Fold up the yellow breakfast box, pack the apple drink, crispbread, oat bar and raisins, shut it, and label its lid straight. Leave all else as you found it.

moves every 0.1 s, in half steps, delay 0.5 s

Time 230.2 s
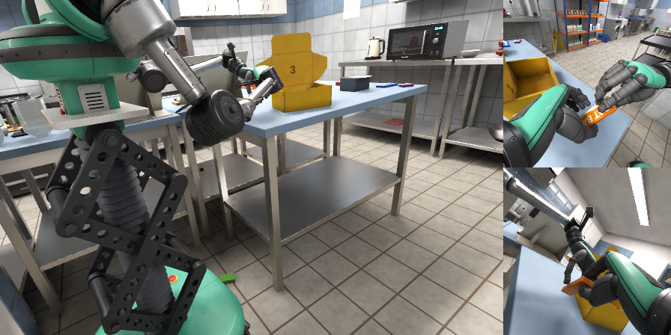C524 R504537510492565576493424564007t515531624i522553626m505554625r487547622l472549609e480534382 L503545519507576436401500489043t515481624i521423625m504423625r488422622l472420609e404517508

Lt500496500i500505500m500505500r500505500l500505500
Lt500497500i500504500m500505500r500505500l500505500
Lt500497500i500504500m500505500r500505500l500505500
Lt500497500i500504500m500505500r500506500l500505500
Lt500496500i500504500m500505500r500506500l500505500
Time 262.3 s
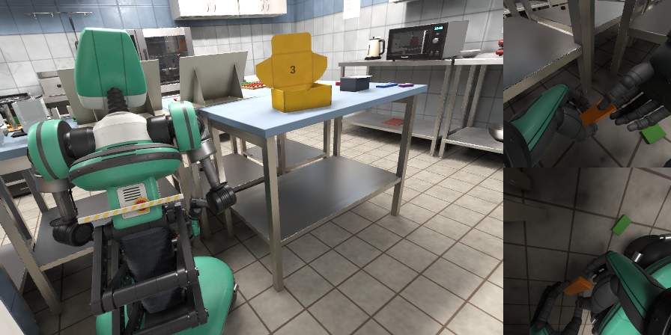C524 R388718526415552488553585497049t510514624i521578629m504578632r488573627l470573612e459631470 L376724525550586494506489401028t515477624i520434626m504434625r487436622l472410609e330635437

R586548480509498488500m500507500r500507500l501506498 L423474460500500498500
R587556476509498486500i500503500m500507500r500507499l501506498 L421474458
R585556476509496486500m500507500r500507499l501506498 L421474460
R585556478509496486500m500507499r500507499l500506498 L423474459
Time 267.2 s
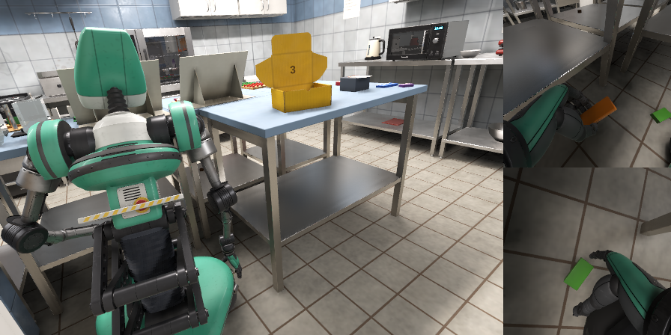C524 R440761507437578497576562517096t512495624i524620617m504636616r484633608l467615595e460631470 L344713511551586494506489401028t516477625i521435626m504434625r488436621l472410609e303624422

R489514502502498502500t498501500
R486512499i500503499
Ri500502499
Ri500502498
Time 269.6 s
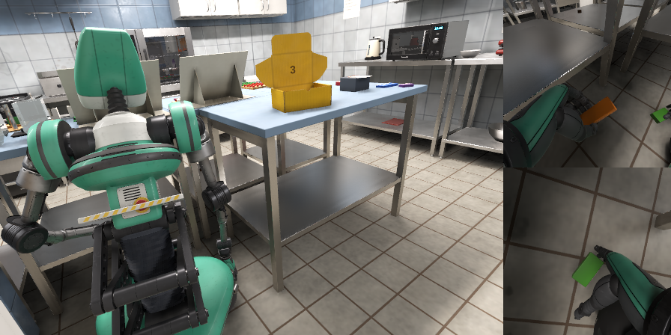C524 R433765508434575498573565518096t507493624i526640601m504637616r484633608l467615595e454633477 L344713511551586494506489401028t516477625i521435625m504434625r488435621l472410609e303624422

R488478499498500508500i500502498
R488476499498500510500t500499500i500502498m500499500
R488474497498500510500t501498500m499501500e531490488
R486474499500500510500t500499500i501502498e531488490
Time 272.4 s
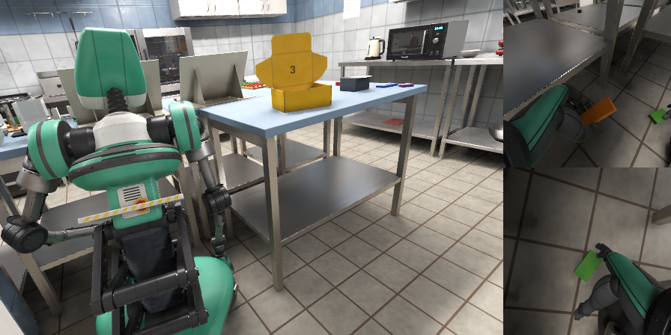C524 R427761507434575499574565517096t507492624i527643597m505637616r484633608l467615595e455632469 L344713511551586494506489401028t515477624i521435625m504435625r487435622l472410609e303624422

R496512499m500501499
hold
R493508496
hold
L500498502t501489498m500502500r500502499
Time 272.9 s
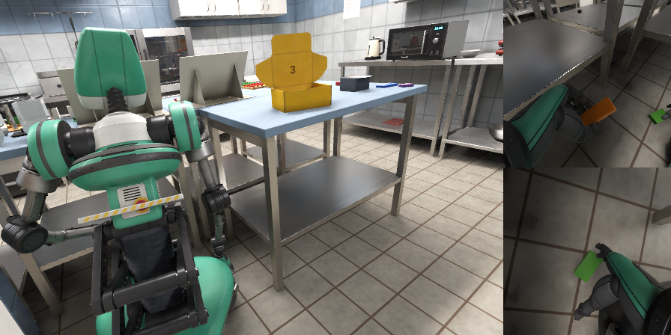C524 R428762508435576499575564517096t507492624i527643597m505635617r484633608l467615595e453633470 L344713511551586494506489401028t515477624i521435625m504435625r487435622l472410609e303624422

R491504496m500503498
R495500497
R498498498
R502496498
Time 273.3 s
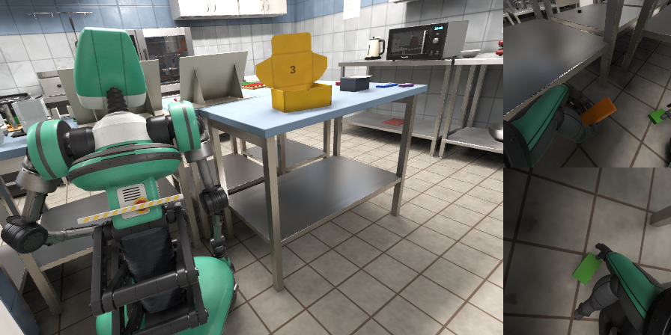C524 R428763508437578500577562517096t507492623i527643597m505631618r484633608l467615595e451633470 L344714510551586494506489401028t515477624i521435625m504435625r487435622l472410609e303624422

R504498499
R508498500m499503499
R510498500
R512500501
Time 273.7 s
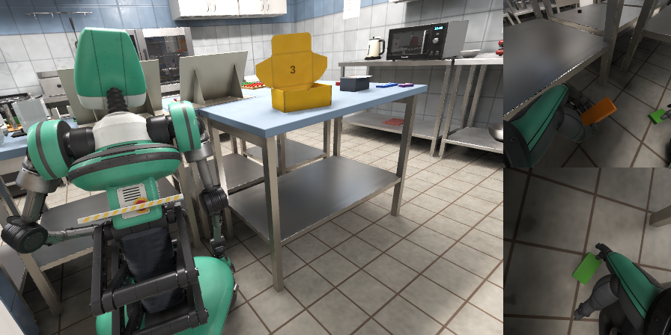C524 R428763508437578500576562517096t507492623i527643597m505631618r484633608l467615595e452633470 L344713511551586494507489401028t516477624i521435625m504434625r487435621l472410609e303624422

R510500500
R510500500
R510500500
R510500502
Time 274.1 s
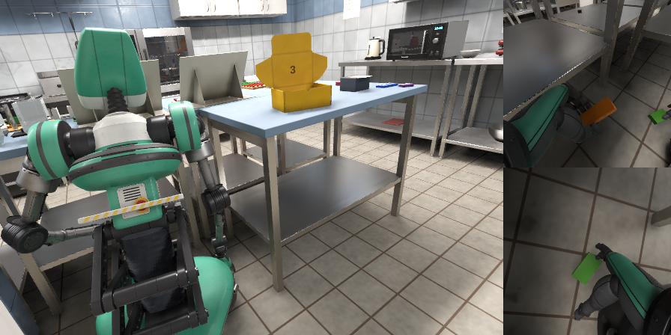C524 R430762508435576499575564517096t507492623i527643597m505631618r484633608l467615595e455633471 L344713511551586494507489401028t516477624i521435625m504434625r487435621l472410609e303624422

R508500502
R506502501
R506502501
R506502501
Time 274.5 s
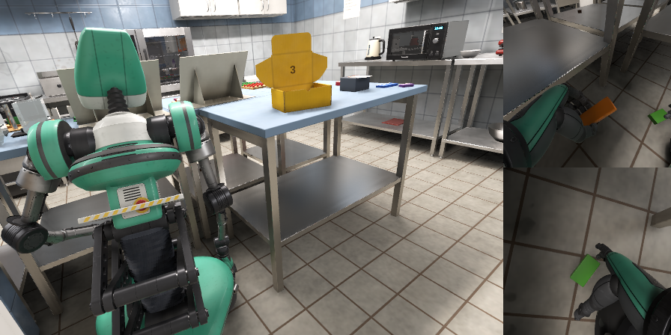C524 R432762508434575499574565517096t507492623i527643597m504634617r484633608l467615595e456633471 L344713511551586494506489401028t516477624i521435625m504434625r487435621l472410609e303624422

R504502499
R502502498
hold
hold
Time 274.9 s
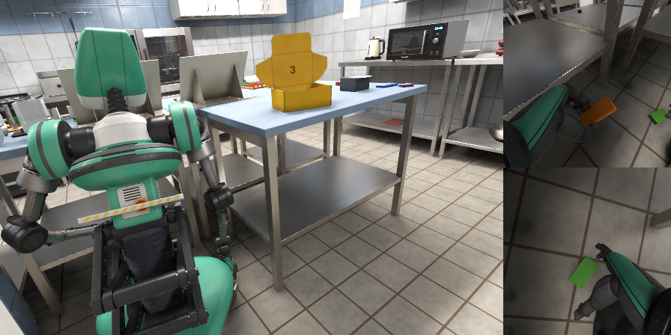C524 R433763508434575499574565517096t507492623i527643597m504634617r484633608l467615595e456633472 L344713511551586494506489401028t516477624i521435625m504434625r487435621l472410609e303624422

hold
Rm500506496r499505495
hold
Rm500506496r499505495
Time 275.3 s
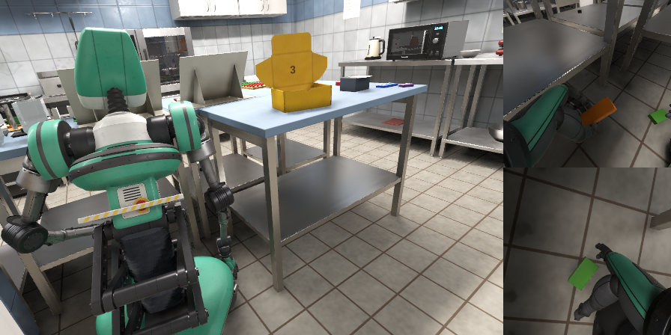C524 R434763508434575499574565517096t507492623i527643597m504634617r484633608l467615595e456633473 L344713511551586494506489401028t516477624i521435625m504434625r487435621l472410609e303624422

Rm500506495r499505495
Rm500506495 Lt499489498m501503499r500501500
Rm500505496
Rr500502499
Rm500502498
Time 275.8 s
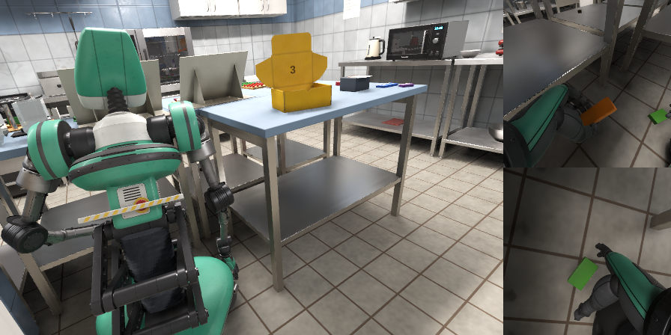C524 R434763508434575499574565517096t507492623i527643597m504640613r483638603l467615595e456633473 L344713511551586494506489401028t516477624i521435625m504434625r487435621l472410609e303624422

Rm500502498r500502498
hold
hold
R490492498499498504500t501510501m500503498
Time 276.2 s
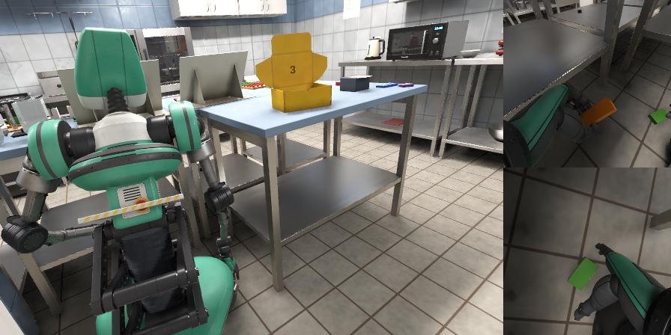C524 R434763508434575499574565517096t507492623i527643597m504646608r482643599l467615595e456633473 L344713511551586494506489401028t515478624i521435625m505435625r487435622l472410609e303624422

R482484498500498508500
R477480495500498510500t501507501m500503498
R474482496500498510500t500499500m500503497
R472486496498496508500t500496500m500502498
R472488498498498508500
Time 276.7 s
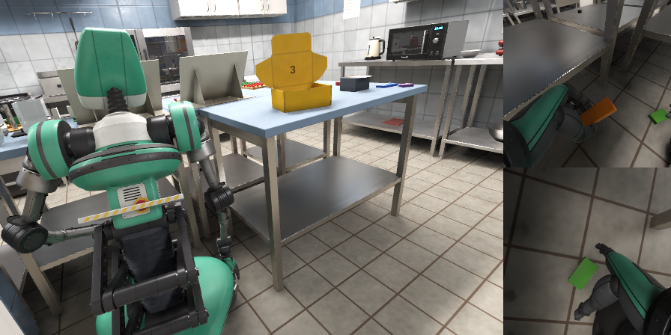C524 R434763508434575499574565517096t507493624i527643597m504648606r482645598l467615595e457632473 L344713511551586494506489401028t515478624i521435625m505435625r487435622l472410609e303624422

R470494496t500499500
R470498496t500502500
R480500498 Lt501489498r500502499
R492500500
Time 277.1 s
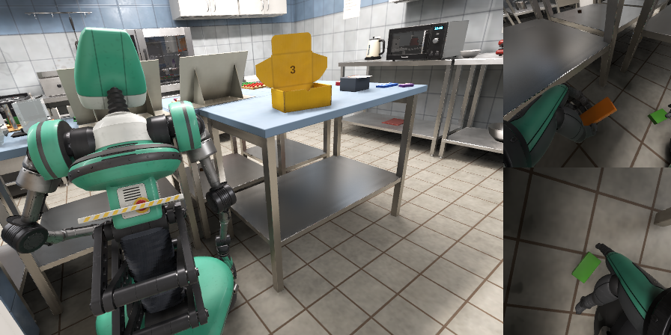C524 R429759507430571498569570518096t508500625i527643597m504653602r482645597l467615595e459631470 L344713511551586494506489401028t515478624i521435625m505435625r487435622l472410609e303624422

Rt500500501
Rt500499500
Rt500500499
R500500500t500501499
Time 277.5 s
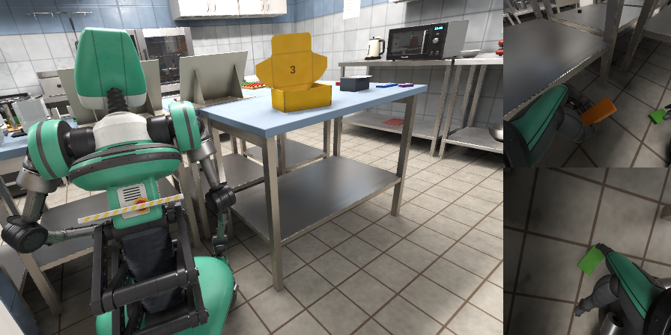C524 R423758506428569497568572518096t508499625i527643597m504653602r482645597l467615595e458632469 L344713511551586494506489401028t515478624i521435625m505435625r487435622l472410609e303624422

R498502500t500498500
R498504500t499496500
R498508500t500497500
Rt500502500
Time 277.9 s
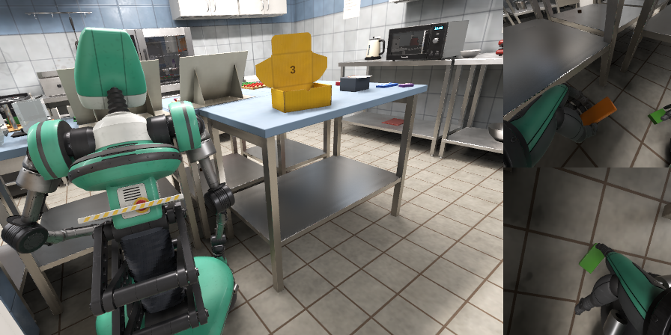C524 R423758506428569497568572518096t508499625i527643597m504653602r482645597l467615595e457632469 L344713511551586494506489401028t516478624i521435625m505435625r487435621l472410609e303624422

R500504500t501505500
Rt500504500
Rt500501500m502501499
Rt500497500m502502499
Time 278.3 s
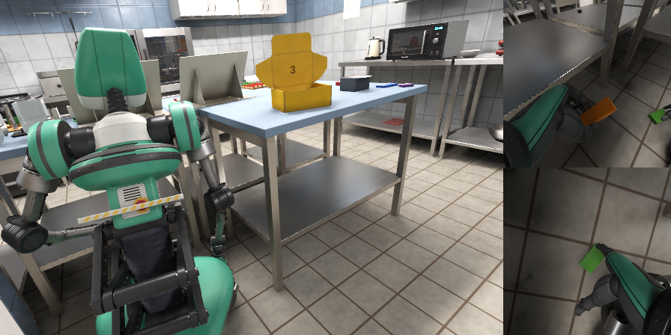C524 R422759506428569497568572518096t508497625i527643597m504653602r482645597l467615595e457632470 L344713511551586494506489401028t516478624i521435625m505435625r487435621l472410609e303624422

R497502497
Rt500498500m502501499
Rt500501500m501499500
Rt500502500m501500500
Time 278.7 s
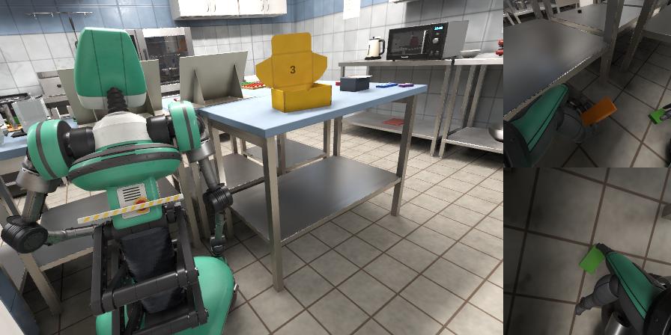C524 R423760507429570497569570518096t508501624i527643597m504653603r482645597l467615595e456632470 L344713511551586494506489401028t516478624i521435625m505435625r487435621l472410609e303624422

R498500498m500499501
R502500498m500497503
R506500499t500499500m499497502
R506500499m499497503
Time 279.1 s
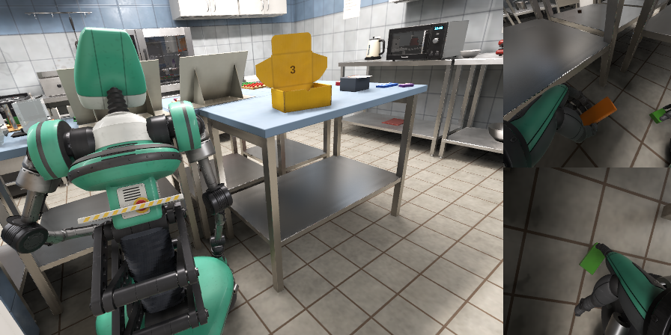C524 R423760507429571497569570518096t508498625i527643597m505655601r482645597l467615595e455632470 L344713511551586494506489401028t516478624i521435625m505435625r487435621l472410609e303624422

R504500499m498497503
R506500499m498497504
R507500497t500501500m498496505
R507502497m499495506
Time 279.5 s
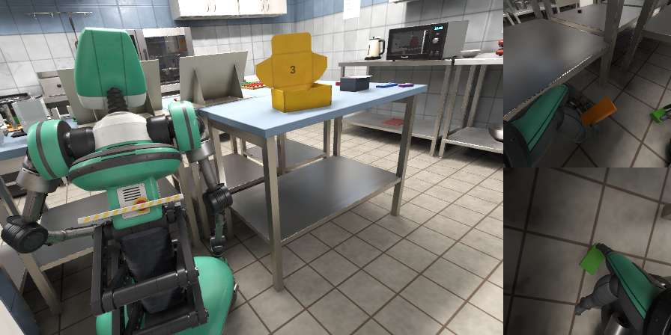C524 R424760507429571497569570518096t508500625i527643597m505654601r482645597l467615595e456632470 L344713511551586494506489401028t516478624i521435625m505435625r487435621l472410609e303624422

R507502497
R507502497m499504497
R505502497t500499500m499512488
Rm499512488
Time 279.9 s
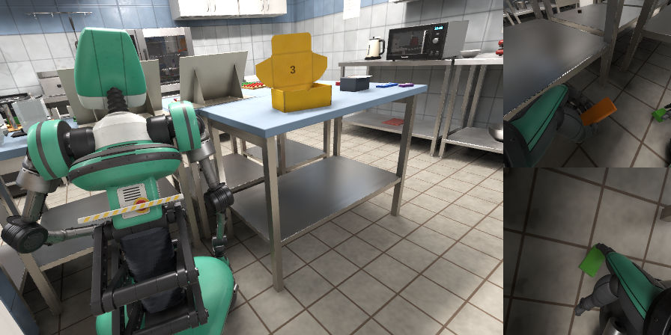C524 R425760507429571497569570518096t508499625i527643597m504651604r482645597l467615595e457632471 L344713511551586494506489401028t516478624i521435625m505435625r487435621l472410609e303624422

hold
Rm499509488
Rm499506491
Rm500504494
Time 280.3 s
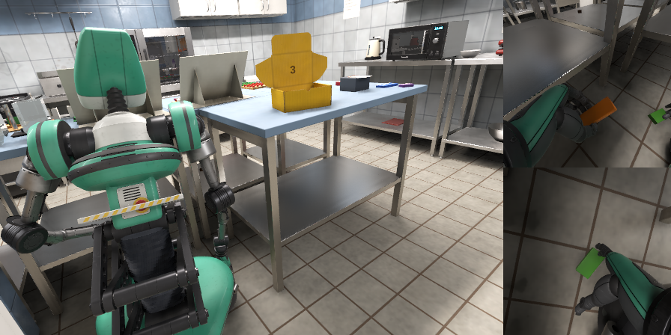C524 R427760507429571497569570518096t508500625i527643597m504642613r482645597l467615595e458632471 L344713511551586494507489401028t516478624i521435625m505435625r487435621l472410609e303624422

Rm501498503
R500498500t500501500m501495507e507498504
R500496500m501495507e507498504
Rm500497504
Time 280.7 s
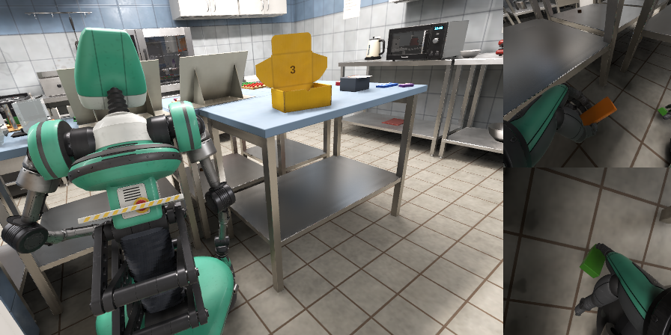C524 R427761507428570497568571518096t508499625i527643597m504657598r482645597l467615595e458632472 L344713511551586494506489401028t516478624i521435625m505435625r487435621l472410609e303624422

Rt500499500
Rt500499500
hold
R496498499t500501500
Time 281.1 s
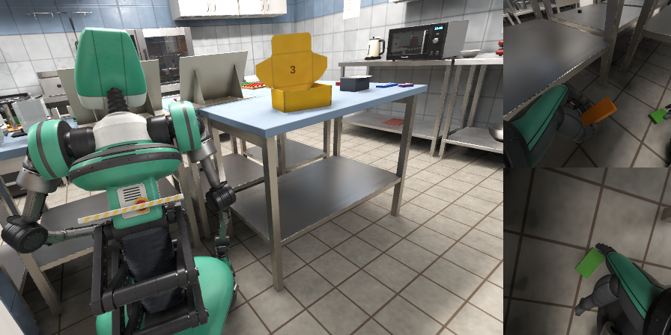C524 R427760507428569497568571518096t508499625i527643597m504656599r482645597l467615595e459632473 L344713511551586494506489401028t516478624i521435625m505435625r487435621l472410609e303624422

R492490498
R486482497
R478486497
R474496496t500499500 Lm499503498r501500500
R482506498
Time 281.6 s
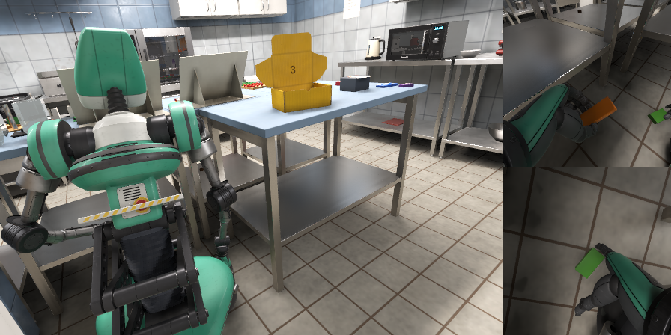C524 R427760507428569497568572518096t508498625i527643597m504654602r482645597l467615595e459632473 L344713511551586494506489401028t516478624i521435625m505435625r487435621l472410609e303624422

R494510499
R498510500t500501500
R500508500t500501500
R502506498
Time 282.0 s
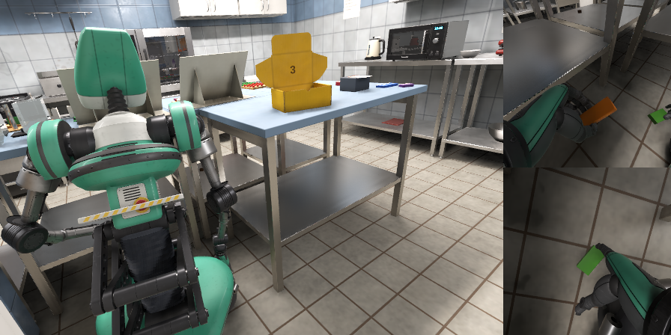C524 R424758507428569497568572518096t508500625i527643597m504654602r482645597l467615595e459631469 L344713511551586494506489401028t516478624i521435625m505435625r487435621l472410609e303624422

R507504497m501499501
R507502497t500499500
R507502497m501501499
R506500499
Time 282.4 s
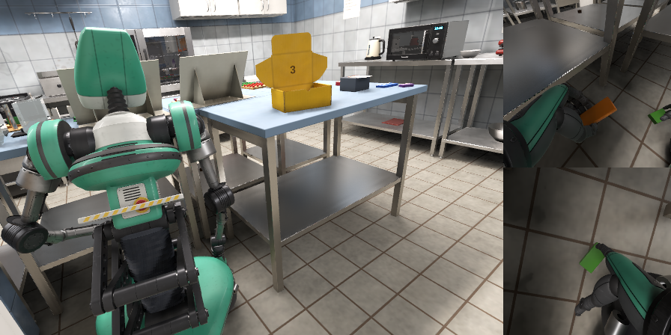C524 R422759507428569497568571518096t508499625i527643597m504654601r482645597l467615595e456632471 L344713511551586494506489401028t516478624i521435625m503435624r488435621l472410609e303624422

R506500499
R506502499t500501500m498500500
R506502499m497500499
R506504499m496500499
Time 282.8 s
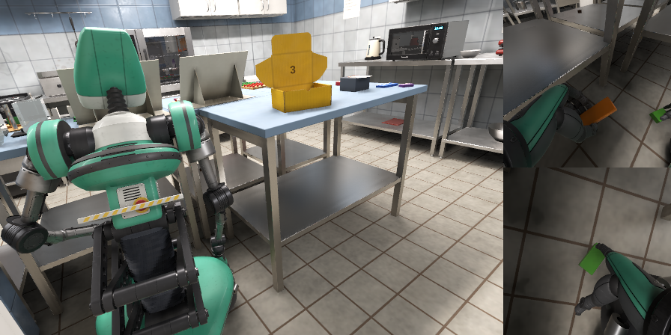C524 R424760507429571497569570518096t508499625i527643597m505653602r482645597l467615595e456632471 L344713511551586494506489401028t516478624i521435625m503435624r488435621l472410609e303624422

R504504499
R504504499t500499500m496497503
R504504499m497495506
R504504499m498496506r501499501
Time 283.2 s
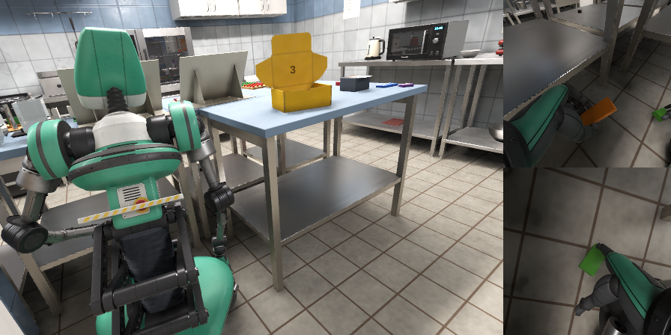C524 R426760507429571497569570518096t508499625i527643597m505654601r482645597l467615595e457632472 L344713511551586494506489401028t516478624i521435625m503435624r488435621l472410609e303624422

R502504498t500501500m499496506r501499502
R500504498t500501500m500495506r502498502
R500504498m502494507
R506504499m503496505r500500499
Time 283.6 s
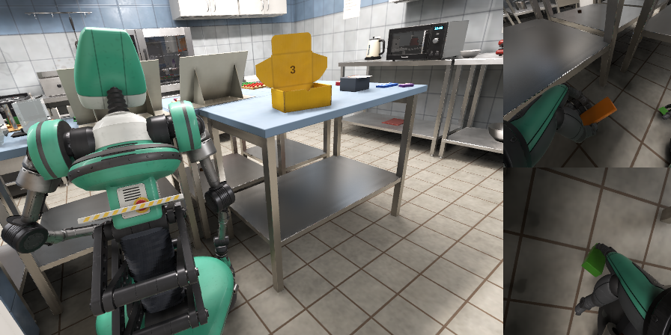C524 R427761507429570497569570518096t508499625i527643597m503655599r482645597l467615595e458632474 L344713511551586494506489401028t516478624i521435625m503435624r488435621l472410609e303624422

R508504502t500499500m504499501
R510500502m503504494r499501499
R512496501
R514494501t500501500m499505494
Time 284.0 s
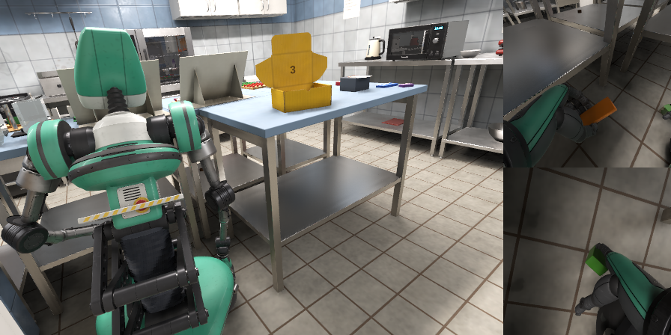C524 R428763507429570497568571518096t508500625i527643597m503652604r483644599l467615595e457633476 L344713511551586494506489401028t516478624i521435625m503435624r488435621l472410609e303624422

R514494501t500501500m497505494
R512494501m497505494
R510496500t500499500m499505494
R508498500t500499500m500502497
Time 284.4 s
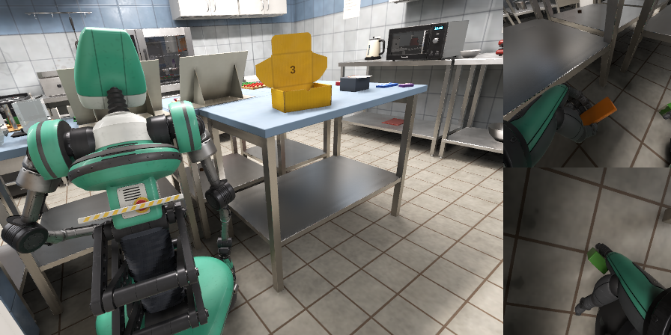C524 R430763508428569497568571518096t508499625i527643597m507650606r483645597l467615595e458632478 L344713511551586494507489401028t516478624i521435625m503435624r488435621l472410609e303624422

Lm501502500r499500500
hold
Rt500501500m500502497
Rm500503496
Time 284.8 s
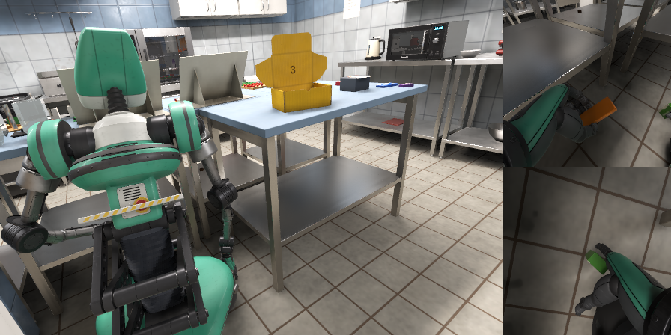C524 R433762508428569497568571518096t508500625i527643597m504655601r483645598l467615595e460632477 L344713511551586494507489401028t516478624i521435625m503435624r488435621l472410609e303624422

hold
Rt500499500
R502500500t500499500
hold
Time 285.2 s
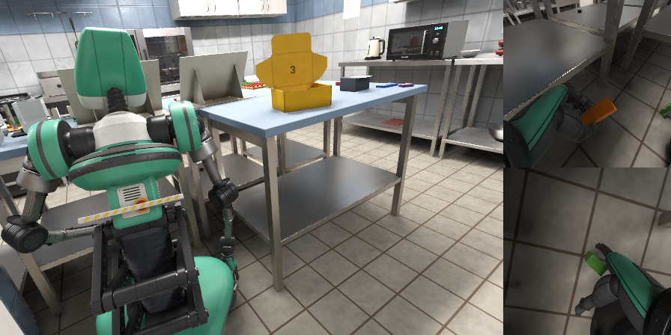C524 R434762508428569497568571518096t508499625i527643597m505654602r483645598l467615595e461632477 L344713511551586494507489401028t515477624i521435625m504434625r487434622l472410609e303624422

Rt500501500
R500500500t500501500
Rm500501498
Rt501498500i500497503m500498502r500496504l501498501
R502498500499500496500t507498499i495461526m499454524r505456524l505485510
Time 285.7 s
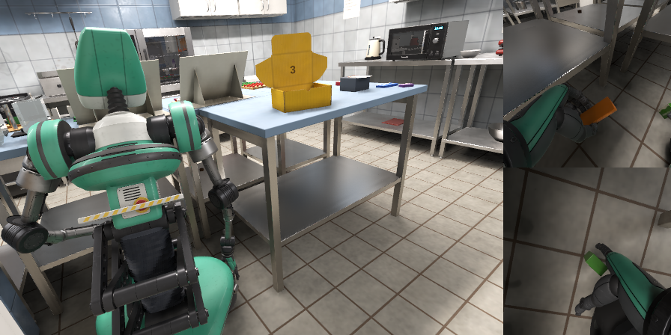C524 R434762508428569497568571518096t508499625i527643597m505655600r483645598l467615595e461632477 L344713511551586494506489401028t515477624i521435625m504434625r487434622l472410609e303624422

R508494502499502485500t507504500i494444528m499442523r505452523l505482512
R516492503499506477500i496452519m500452512r503463513
R521492505498508471500i499487504r501498502
R523492505499506469500i500504501m500492500l500494503e480502469
R521494505499506469500t500497500m500490500l500495502
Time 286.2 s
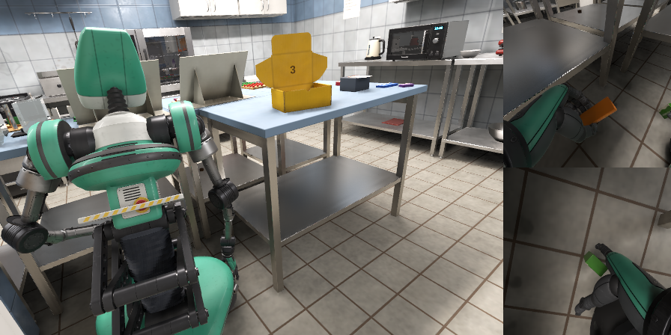C524 R434762508428570497568571518096t510498624i525633607m504643613r484632609l469610598e461632477 L344713511551586494507489401028t515477624i521435625m504434625r487434622l472410609e303624422

R520498504499508469500t499491499i500493500m500501500r499500500
R516504503498508471500t500489499i500496500m500499500r500499500
R514508503499506469500t500501499i500497500m500496500r500494500l500497500
R513512505499506469500t500509499i500496500m500495500r500489500
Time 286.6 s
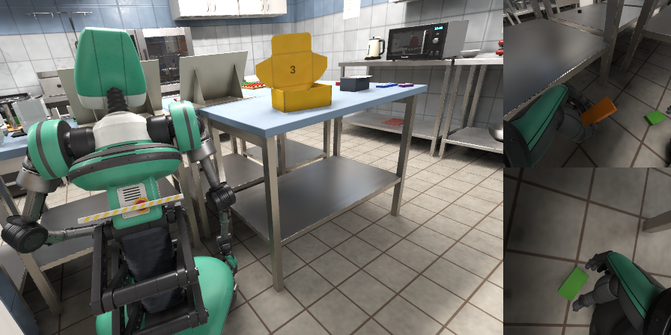C524 R438761509442581498580558514075t516504626i521594625m504594625r488604622l473594608e458632470 L344713511551586494507489401028t516477624i521435625m504434625r487434622l472410609e303624422

R509516504499508469500i500497500m500496500r500488500
R509518504498508471500t500507500i500497500m500498500r500488500
R507516504498506473500t500504500i500497500r500495500
Ri500499500r500495500
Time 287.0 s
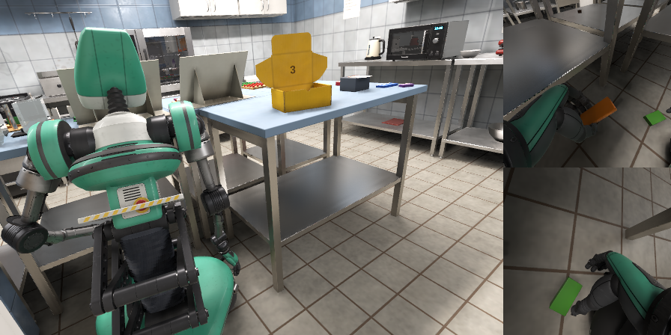C524 R442762509459591499591541509080t515496625i521591626m504590625r487603622l473589609e451633469 L344713511551586494506489401028t515477624i521435625m504434625r487434622l472410609e303624422

R502502500t500498500i500501500r500499500
Rt500499500i500501500r500497500
Rt500505500i500497500m500498500
Rt500510500i500495500m500497500r500499500
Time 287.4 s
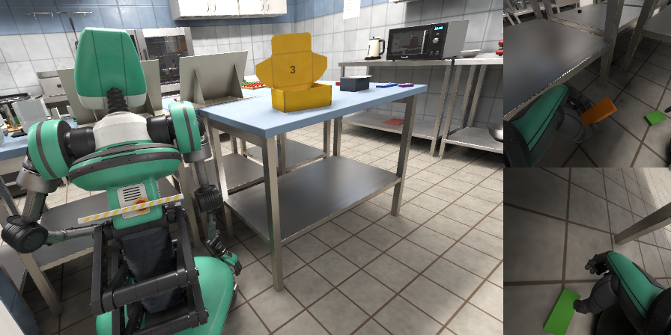C524 R445766510478598500598522504065t515507625i521587626m504586625r487589622l473587609e442635480 L344713511551586494506489401028t516477624i521435625m504434625r487434622l472410609e303624422

Rt508512500i500502499m500499500
Rt533525497i501523496m500512501r500507500l499502500
Rt550544483i503541487m500536499r498525498l496510497
Rt544560466i505546478m500556486r496545487l492522489
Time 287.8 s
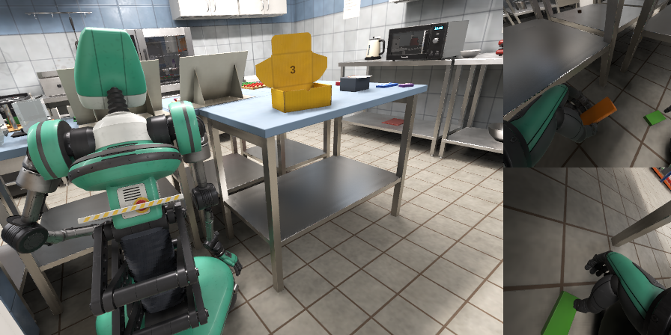C524 R445766510481598499598519504063t515508625i521586626m504585625r488586622l473587609e440635482 L344713511551586494506489401028t516477624i521435625m504434625r487434622l472410609e303624422

Rt511565455i504532479m500552476r496546479l490527483
Rt490547466i502518485r497529481l492523482
Rt485526480i501508492r499510491
Rt494508493i501504496m500505496r499505494l498505494
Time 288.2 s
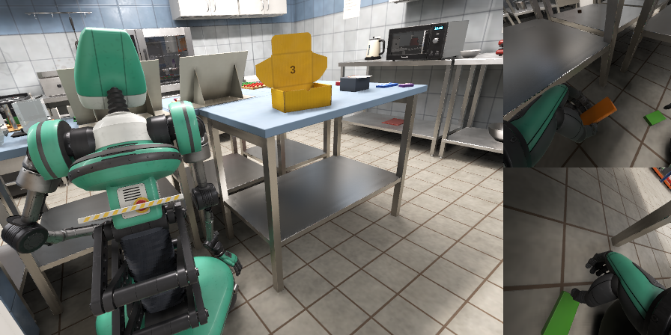C524 R445766510481598499598519504054t549535622i522608621m504600627r487596622l471591608e440635482 L344713511551586494507489401028t515477624i521435625m504434625r487434622l472410609e303624422

Rt495503499i500502498l499502497
R488494497500498508500i500501499l500500499
R472484496500496518500t497501502l500499500
R464478494500496529500t499501500l500503497
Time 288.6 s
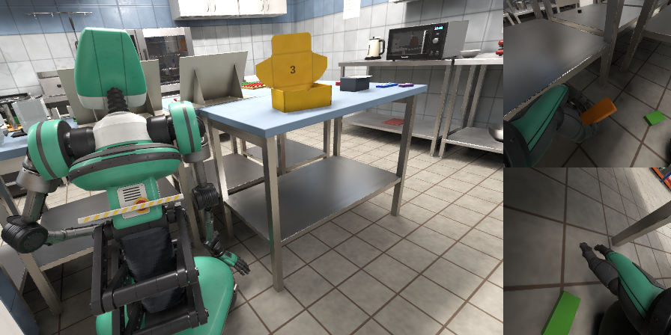C524 R445766510481598499598519504031t561601576i526642599m504651604r483641601l461621588e441635482 L344713511551586494506489401028t515477624i521435625m504434625r487434622l472410609e303624422

R462476498501496531500e539490443
R460476495503496531500e546490459
R458478495501494533500l500500499e549488472
R454480494501494535500l500500499e548490486
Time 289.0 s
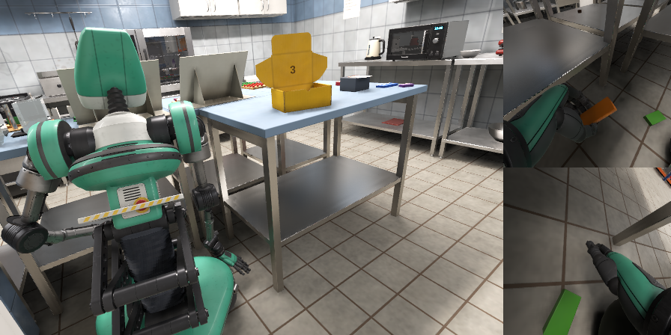C524 R442765510475597499597525505030t556603575i527644597m504654602r482644598l461619590e443635477 L344713511551586494506489401028t516477624i521435625m504434625r487434622l472410609e303624422

R454484494501494535500l499500500e547490500
R452490494501494535500l499502497e539492509
R455494492501494535500e530496515
R452496494501494535500l500500499
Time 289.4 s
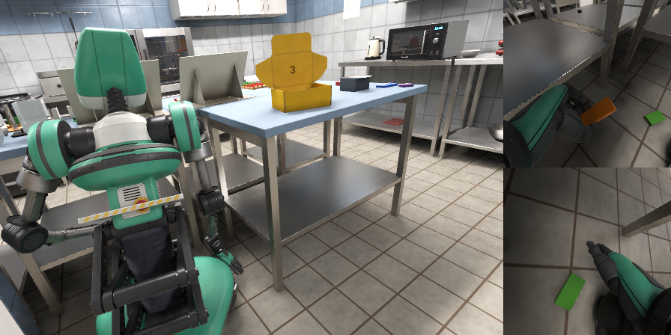C524 R434760509455589499589545508030t556604574i527644597m504654602r482645597l461622587e451633468 L344713511551586494506489401028t516477624i521435625m504434625r487434622l472410609e303624422

R454496496501494535500l500499500
R468498497500496527500l500503496
hold
R500500500l499504495
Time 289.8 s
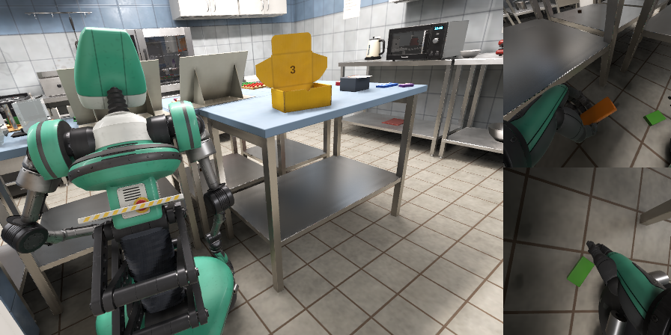C524 R423757508436576497576564511030t556604574i527644597m504654602r482645597l460621588e458632468 L344713511551586494506489401028t515477624i521435625m504434625r487434622l472410609e303624422

hold
Li500507498m499503499
R502502500
R503504503
